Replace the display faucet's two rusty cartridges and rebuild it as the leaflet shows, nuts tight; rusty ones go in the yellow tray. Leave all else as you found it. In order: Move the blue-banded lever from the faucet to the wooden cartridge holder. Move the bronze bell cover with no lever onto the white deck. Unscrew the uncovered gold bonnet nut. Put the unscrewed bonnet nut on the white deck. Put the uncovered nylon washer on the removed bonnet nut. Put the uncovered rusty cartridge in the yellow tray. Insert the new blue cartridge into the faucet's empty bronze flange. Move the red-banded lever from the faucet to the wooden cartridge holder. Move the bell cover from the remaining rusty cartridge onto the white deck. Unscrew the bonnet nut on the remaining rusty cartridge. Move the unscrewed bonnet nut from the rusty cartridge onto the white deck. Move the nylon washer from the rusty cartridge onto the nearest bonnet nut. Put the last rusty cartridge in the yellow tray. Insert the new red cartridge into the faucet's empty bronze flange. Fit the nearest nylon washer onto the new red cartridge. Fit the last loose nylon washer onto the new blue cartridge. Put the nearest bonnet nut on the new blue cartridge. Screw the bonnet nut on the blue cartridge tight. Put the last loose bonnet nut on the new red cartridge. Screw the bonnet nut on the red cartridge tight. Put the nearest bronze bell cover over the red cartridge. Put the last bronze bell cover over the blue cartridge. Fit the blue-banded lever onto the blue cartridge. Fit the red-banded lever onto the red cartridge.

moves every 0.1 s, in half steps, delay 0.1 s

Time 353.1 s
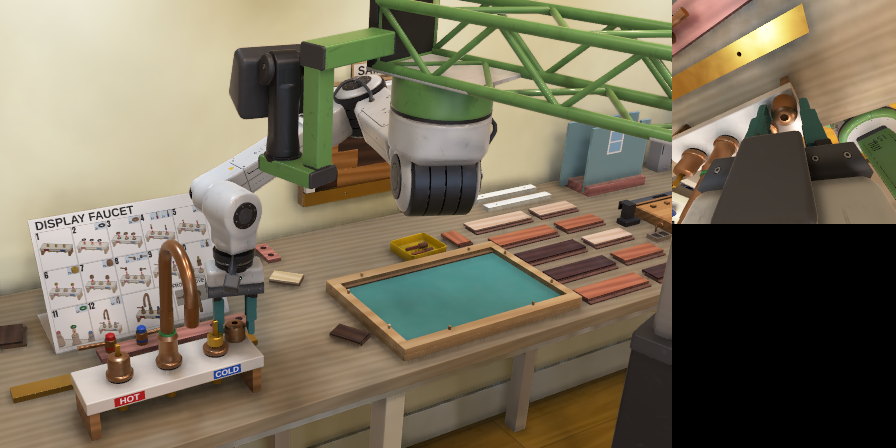C524 R464695571500600500597500526039e519608626

hold
hold
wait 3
R500488500
R500472500
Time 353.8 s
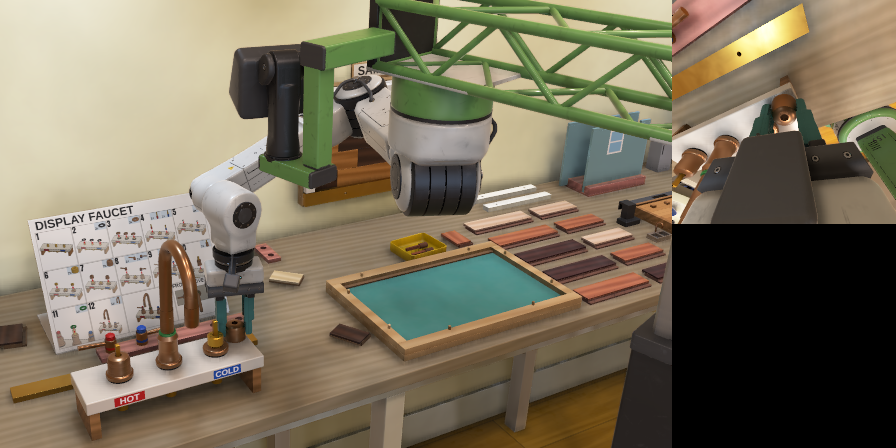C524 R464695571500600500597500526035e519608626

R500442500
R498418495
R487418476
R474436455
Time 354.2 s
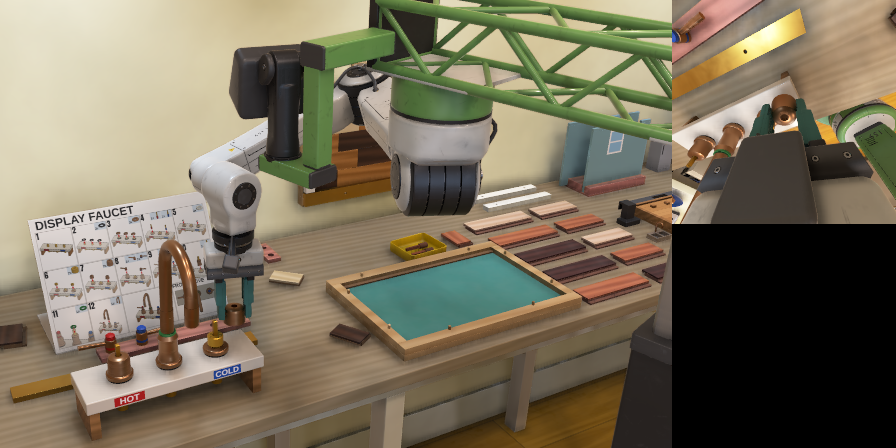C524 R464684571500600500597500526035e520600626

R469472444
R471504447
R482526467
R492530488
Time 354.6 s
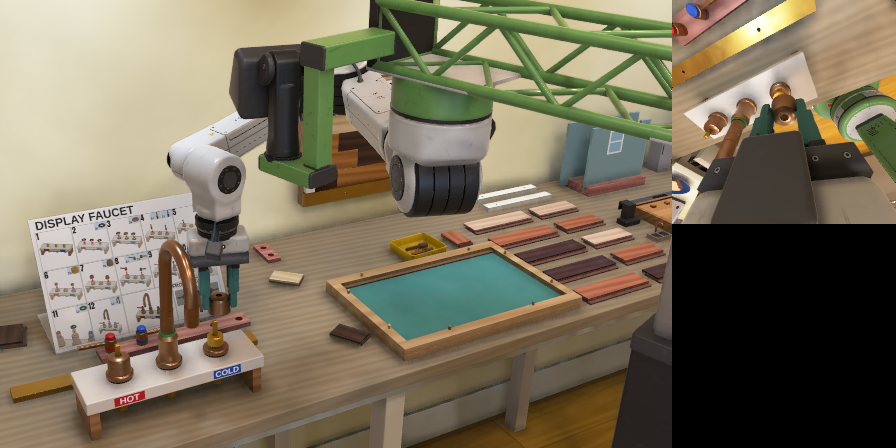C524 R458677561500600500597500526035e509597623

R498528499
R500526500
R500520500
R500514500
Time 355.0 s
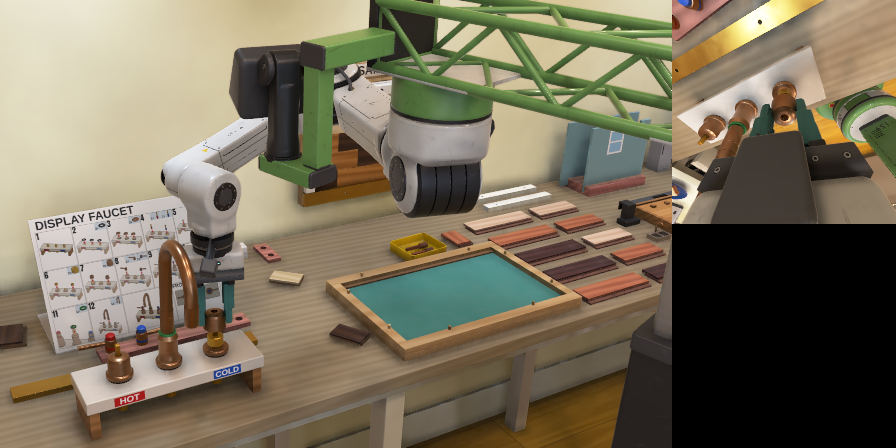C524 R457684559500600500597500526035e506601622

R502510501
R502508501
R500508500
R500506500
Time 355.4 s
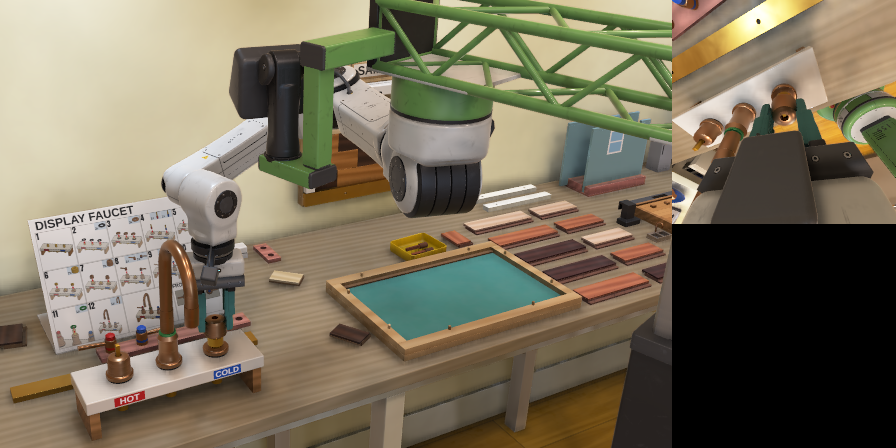C524 R457686559500600500597500526035e506603622

R501504498
hold
hold
hold
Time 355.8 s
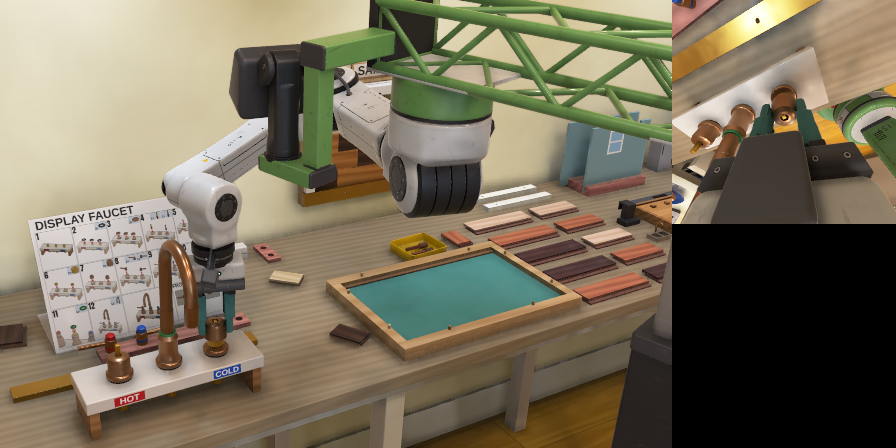C524 R457687559500600500597500526035e505604622

R500512500
R499526502
R500526500
R500518500
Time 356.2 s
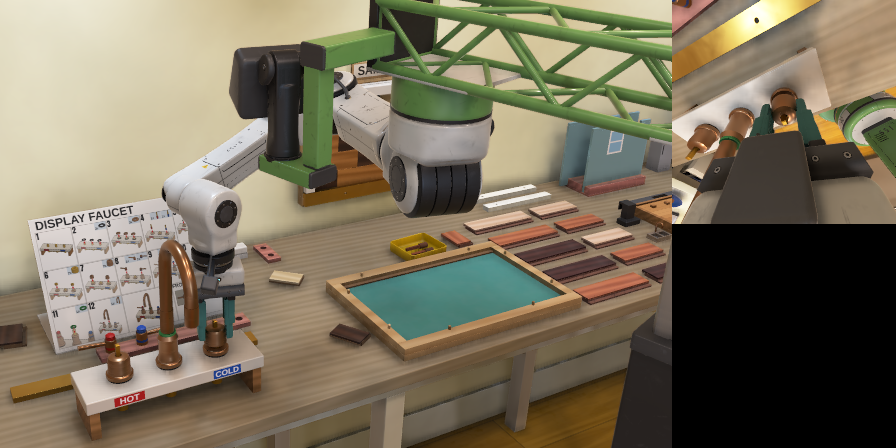C524 R457691560500600500597500526035e505605622

hold
R500504500
hold
hold
R500502500500500500510
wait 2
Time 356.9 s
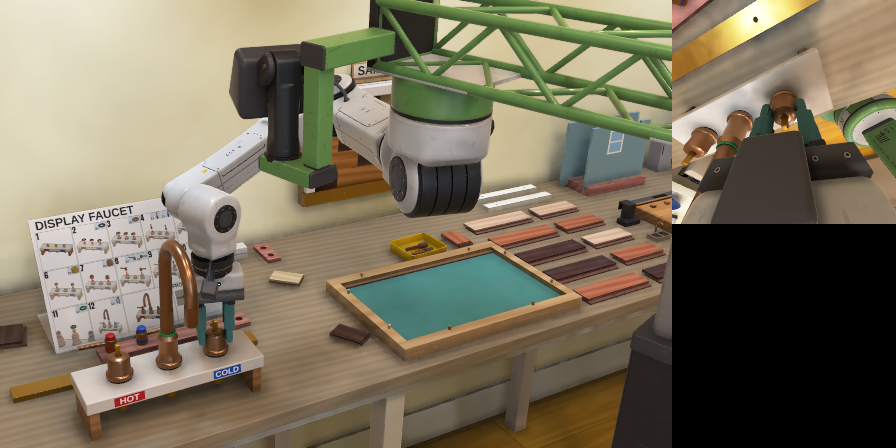C524 R457692559500600500597500526035e505607622

hold
hold
R502498501
hold
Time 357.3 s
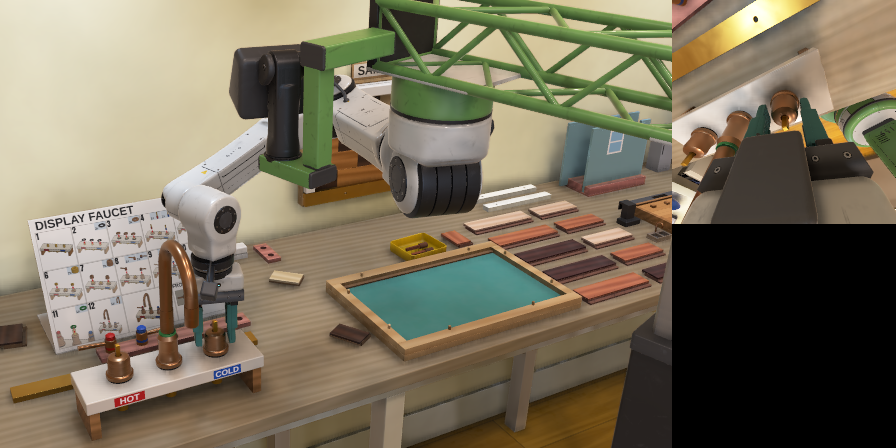C524 R457693559500600500597500526045e504607622

hold
hold
R501484498
R501468498
R500450500
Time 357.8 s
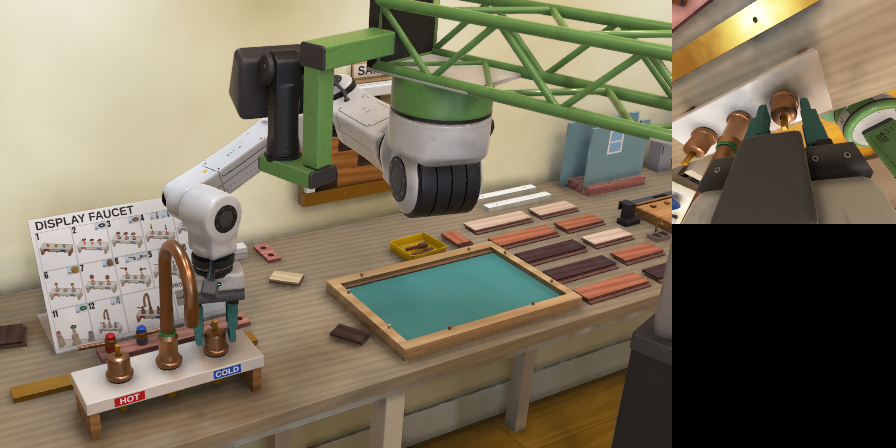C524 R457691559500600500597500526045e505606622

R497442503500496500491
R480450515500484500500
R462468529500470500500
R447486539500462500500
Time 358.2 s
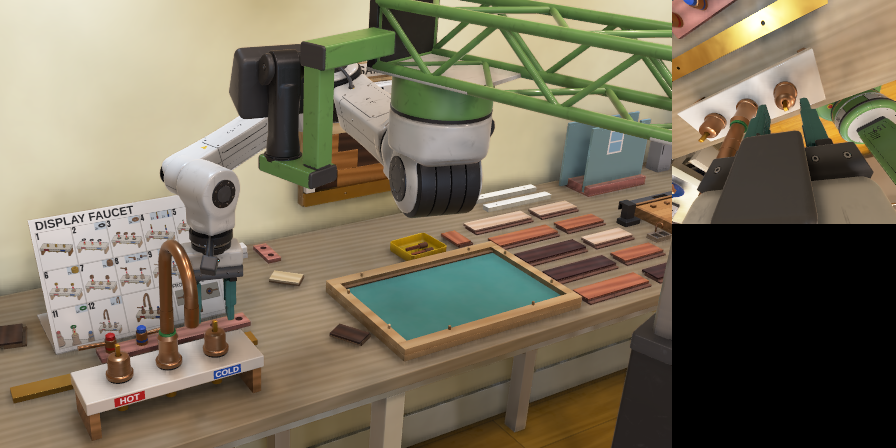C524 R456681561500600500595500531041e506599622

R437496546500460500500
R432500548500460500500
R434500549500460500500
R436500548502460501500
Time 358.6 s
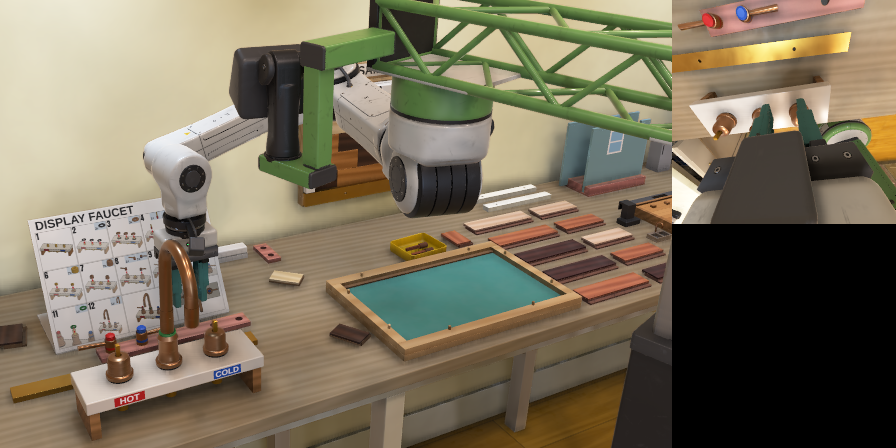C524 R443679570501600500583500556036e504599621

R437504546501460503500
R441510541499460502500
R447516539500460500500
R453522536502460501500
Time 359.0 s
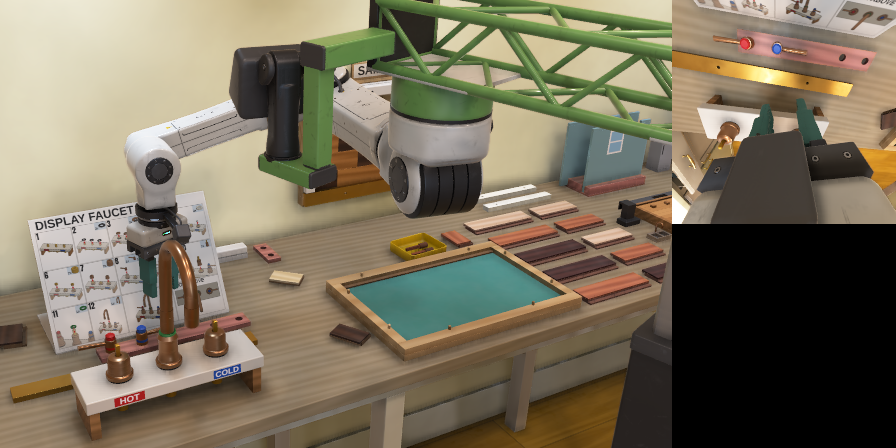C524 R430680579500600499563500577036e500602619

R457530531502460501500
R464536525502460501500
R470544522500460500500
R478552519499460502500
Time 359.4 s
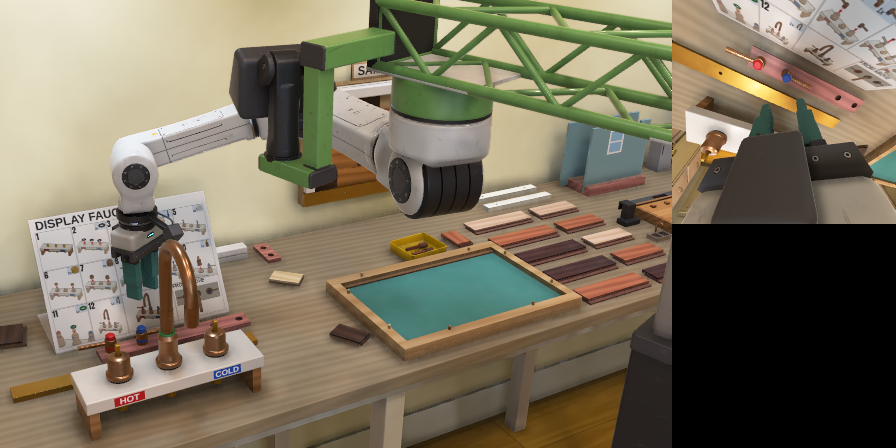C524 R421686586501600500538500592036e494607617

R483558514501460503500
R490558507502464501500
R495552502500470500500
R497532501500484500500
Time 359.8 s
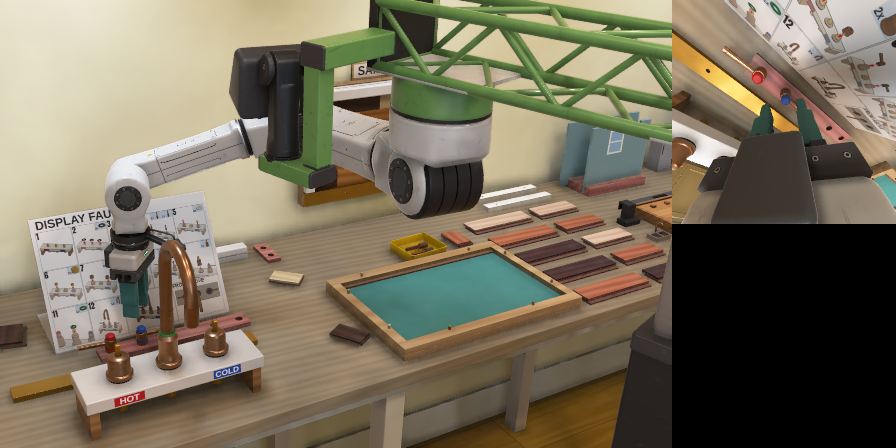C524 R417698589500600500511500599036e492615614

hold
hold
hold
hold
R502518501500500500497
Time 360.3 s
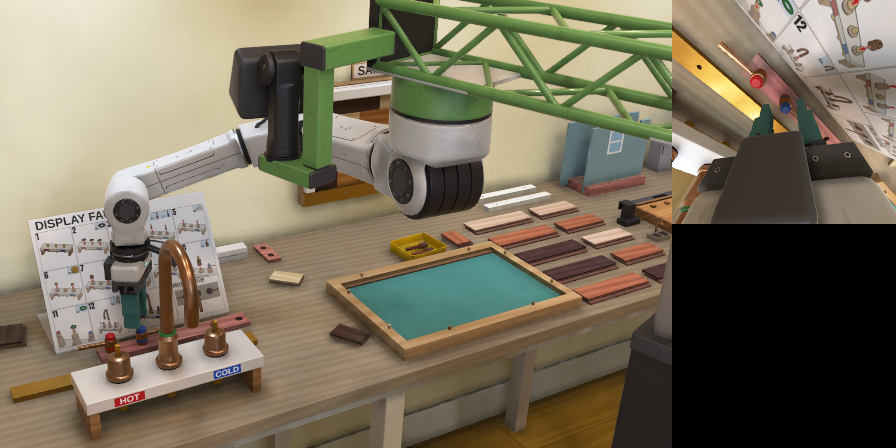C524 R417702589500600500504500600036e491617613

R502536501
R500544500
R500536500
R500522500
